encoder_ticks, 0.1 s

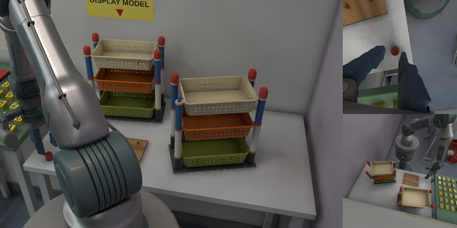R joints -60 47 108 0 24 -15, 289 448 51, 0 0 -100, -96 26 0, 36. Torso joints 253. Base. Camera -328 -318 849, 73 35 -59, 45 -90 1
1365,2585,3282,2048,2324,1881,36,253,0,0,2048

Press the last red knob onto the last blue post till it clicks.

1366,2615,3278,2048,2296,1880,36,253,0,0,2048
